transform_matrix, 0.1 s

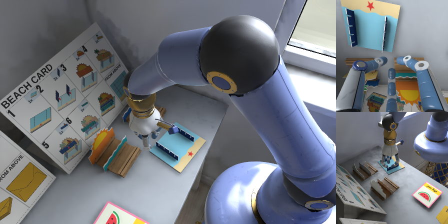R 464 86 92, 1 -4 -100, 23 97 -3, 24, tips 0 -20 147, 17 10 147, -17 10 147. Camera 112 352 796, 43 -43 -79, -71 -70 0
matrix: -0.972 0.234 0.007 0.464 0.233 0.972 -0.036 0.086 -0.015 -0.034 -0.999 0.092; gripper: 0.024; thumb: 0.000 -0.020 0.147; index: 0.017 0.010 0.147; middle: -0.017 0.010 0.147

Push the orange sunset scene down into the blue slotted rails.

matrix: -0.882 0.471 0.005 0.496 0.470 0.882 -0.032 0.111 -0.020 -0.026 -0.999 0.106; gripper: 0.025; thumb: 0.000 -0.021 0.147; index: 0.017 0.010 0.146; middle: -0.018 0.010 0.147
